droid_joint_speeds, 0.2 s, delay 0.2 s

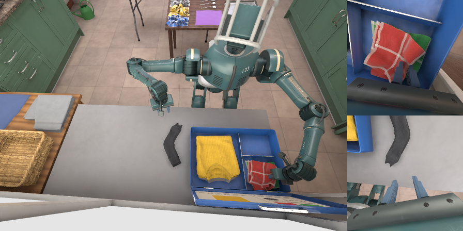R joints 120 87 -96 127 106 -108 23, 306 -362 958, 0 0 -100, 33 -94 0, 40. L joints 86 31 -86 59 -90 87 -152, 603 228 826, 1 -10 -100, -1 100 -10, 12. Torso joints 278. Base. Camera 723 -242 1725, -46 -7 -89, -7 100 -5

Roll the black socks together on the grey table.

[0.00, 0.00, 0.00, 0.00, 0.00, 0.00, 0.00, 0.64, 0.01, 0.02, 0.01, 0.00, 0.01, 0.02, -0.02, 0.86, 0.000, 0.000, 0.000, 0.00]
